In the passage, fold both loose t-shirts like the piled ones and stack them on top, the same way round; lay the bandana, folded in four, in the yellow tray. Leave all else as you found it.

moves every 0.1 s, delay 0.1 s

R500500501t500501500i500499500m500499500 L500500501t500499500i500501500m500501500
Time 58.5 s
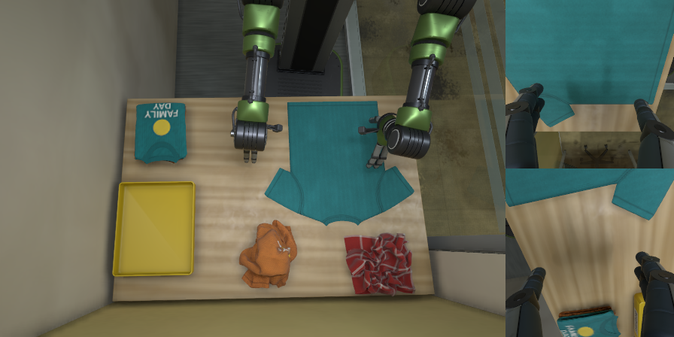C577 R504740329500600500493500400126t500425646i512574647m488574647e510652392 L599740326500600500507500600126t500575645i512426647m488426647e615654387

R500500501500501500500 L499501502500499500500
R501501501500503500500 L497501503500497500500
R502501501500505500500t500502501i500499501m500499501 L494502506500494500500t500498501i500502501m500502501
R502501501500508500500t500507503i500495502m500495502 L491502508500491500500t500492503i500506502m500506502
R503501500500510500500t500502500i500499500m500499500 L488503511500489500500t500497500i500501500m500501500
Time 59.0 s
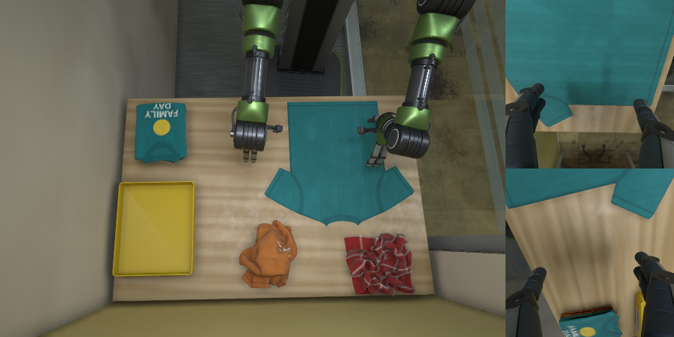C577 R504740329500600500490500401126t500426646i512573647m488573647e510652392 L598740326500600500504500600126t500574646i512427647m488427647e614654388

R503502500500512500500t500508503i500494502m500494502 L485504513500487500500t500492502i500506502m500506502
R504502500500513500500t500499498i500500499m500500499 L484504514500485500500t500501498i500501499m500501499
R504502500500514500500t500500498i500498499m500498499 L484504515500485500500t500499499i500502499m500502499
R504502500499514500500 L484505515500485500500t500500498i500501498m500501498
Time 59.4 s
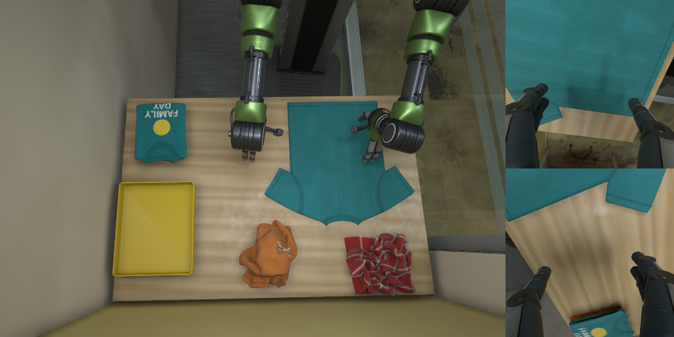C577 R505740329500600501476500403118t500433648i512568648m488568648e510652391 L593741330500600500488500599117t500567647i512432648m488432648e614657392

R504502500499514500500t500503499i500497499m500497499 L483504514499485501500t500497499i500502499m500502499
R504502501500513500500t500504499i500497499m500497499 L483504514499484501500t500496500i500504500m500504500
R504502501500513500500t500505500i500496500m500496500 L484504515500484501500t500495500i500505500m500505500
R504502500500514500500t500505500i500496500m500496500 L484505515500485500500t500495500i500505500m500505500
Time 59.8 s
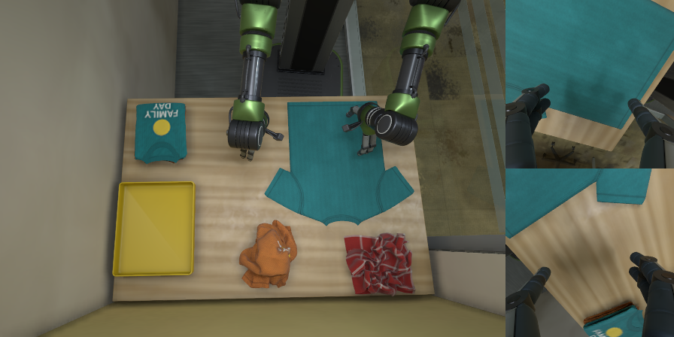C577 R507741329500600500458500409113t500435645i512565647m488565647e509652392 L586742336500600500467500594112t500565646i512436647m488436647e614661399

R504502500500514500500t500505500i500495500m500495500 L484505515500485500500t500496500i500504500m500504500
R504502500500514500500t500505500 L483504514500485500500t500496500i500504500m500504500
R504503501500514500500t500505500i500495500m500495500 L484504514500485501500t500496500i500505500m500505500
R504503501499514500500t500505500i500496500m500496500 L484504514500485501500t500496500
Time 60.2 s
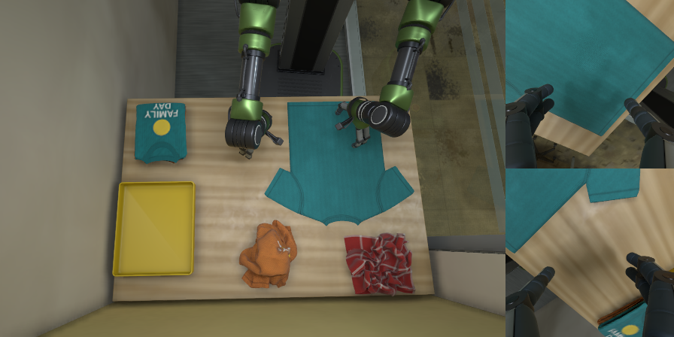C577 R508741329499600501443500418102t500441645i512560647m488560647e508653393 L580744341501600500450500586101t500559646i512441647m488441647e614663405

R504502500499513500500t500505500i500495500m500495500 L484505515500485500500t500496500i500505500m500505500
R504502500500513500500t500505500i500496500m500496500 L483504514500484500500t500496500i500505500m500505500
R504502500500513500500t500505500i500495500m500495500 L483504514500484500500t500496500i500505500m500505500
R504502500500514500500t500505500i500495500m500495500 L483504514500485501500t500496500i500505500m500505500
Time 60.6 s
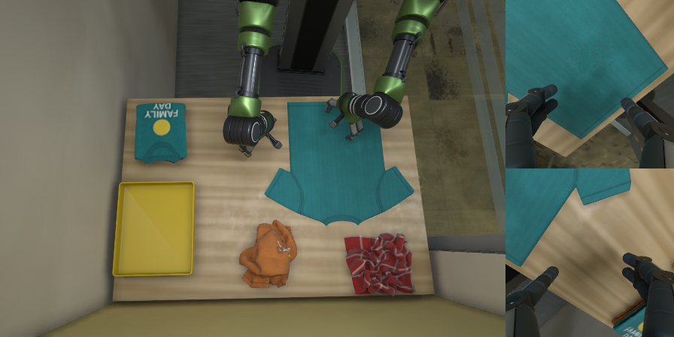C577 R509742328499600500431500427092t500446645i512555647m488555647e508654395 L575745345501600500436500577091t500555646i512446647m488446647e614665409

R504502500499514499500t500505500i500495500m500495500 L484505514500485501500t500496500i500505500m500505500
R504502500500514499500t500505500i500495500m500495500 L484505514499485501500t500496500i500505500m500505500
R504502501500514500500t500505500i500495500m500495500 L484505514499485500500t500496500i500505500m500505500
R504502500500514500500t500505500i500495500m500495500 L484504514500485500500t500495500i500505500m500505500
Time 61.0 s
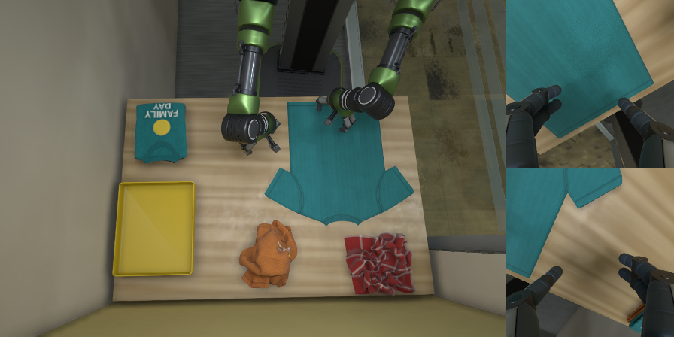C577 R511743328500600500420500441080t500452645i512549647m488549647e508656397 L569747349500600500422500563081t500550646i512452647m488452647e615667415

R504502500499513500500t500505500i500495500m500495500 L484504515500485500500t500495500i500505500m500505500
R503502500499513500500t500505500i500495500m500495500 L484504514500484500500t500495500i500505500m500505500
R504502500499513500500t500505500i500495500m500495500 L483504514500484501500t500495500i500505500m500505500
R504502501500514500500t500505500i500495500m500495500 L484504514500485501500t500495500i500505500m500505500
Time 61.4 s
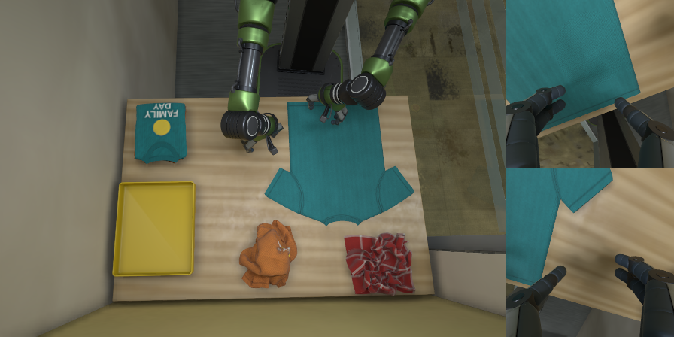C577 R512743328500600500411500455068t500458645i512543647m488543647e508657400 L563748354501600500412501547070t500545646i512458647m488458647e615668420

R504502500500514500500t500505500i500495500m500495500 L484504514499485501500t500495500i500505500m500505500
R504502500500514500500t500505500i500495500m500495500 L484505515499485500500t500495500i500505500m500505500
R504502500500514500500t500505500i500495500m500495500 L484505515500485500500t500495500i500505500m500505500
R504503500500514500500t500505500i500495500m500495500 L483505514500485500500t500495500i500505500m500505500
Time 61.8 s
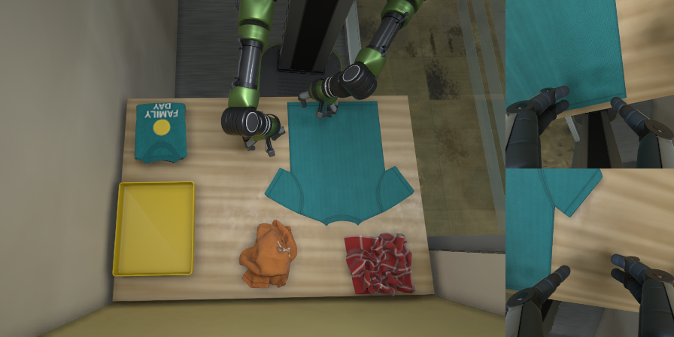C577 R513744328500600500404500473056t500464645i512537647m488537647e509660404 L556749360500600500404500527057t500538646i512464647m488464647e616670426

R504503500500513500500t500505500i500495500m500495500 L483504514500485500500t500495500i500505500m500505500
R504502500499512500500t500505500i500495500m500495500 L484504513499485501500t500495500i500505500m500505500
R504501501499512500500t500504500i500495500m500495500 L486504513500487501500t500495500i500505500m500505500
R503501501500510500500i500495500m500495500 L489503511500489501500t500497499i500503499m500503499
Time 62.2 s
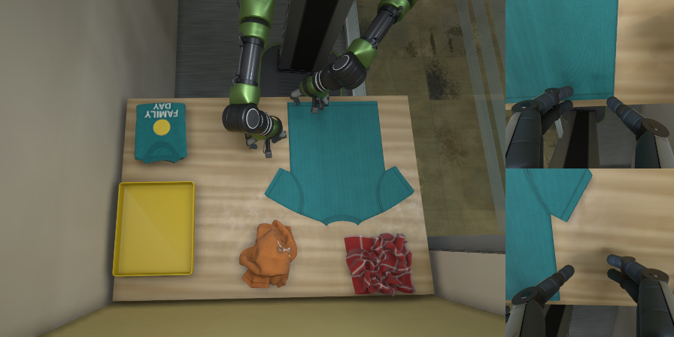C577 R515744327500600500401500489044t500470645i512532647m488532647e509661407 L550751364500600500400500508046t500532646i512469647m488469647e617670429

R502501501500507500500t500506499i500495499m500495499 L492502508500492500500t500490498i500507499m500507499
R501501500500504500500t500501500i500499500m500499500 L495502505499495500500t500499500i500501500m500501500
Ri500499500m500499500 Lt500494499i500504499m500504499
Lt500502501i500499501m500499501
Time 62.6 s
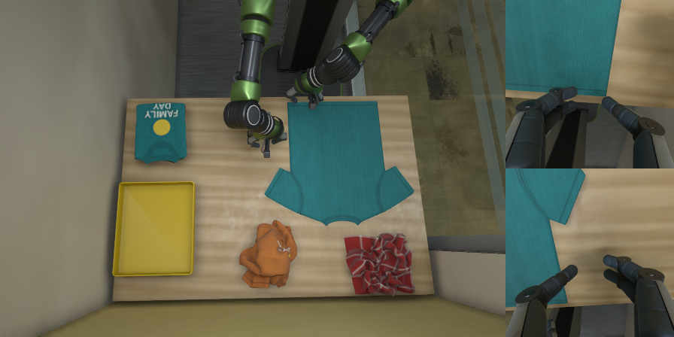C577 R515745328500600500400500497036t500474645i512527646m488527646e510662408 L547751367500600500400500499034t500526645i512474646m488474646e617670430

hold
Rt500499500
hold
Lt500501500
R501501501
L501501501
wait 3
